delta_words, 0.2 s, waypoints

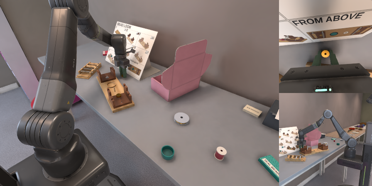R -125 499 880, 0 100 0, 63 0 -78, 26. Base. Camera 514, -2 59 80, 100 3 0

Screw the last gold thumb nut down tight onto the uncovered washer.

R up 14 ccw 1 close 9 B500500500
